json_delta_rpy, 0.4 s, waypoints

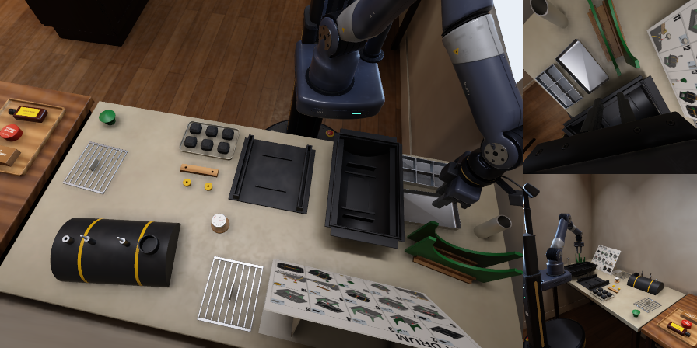R 520 215 978, -1 -1 -100, 88 -47 0, 28. Base. Camera 818 -218 1630, -47 0 -88, -3 100 1

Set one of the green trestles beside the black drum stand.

{"arm": {"position": {"x": 28.8, "y": 84.1, "z": -50.1}, "rotation": {"roll": 0.3, "pitch": -0.2, "yaw": 6.6}}, "base": {"forward": 0.1, "left": 0.1, "turn_left": 0.0}}
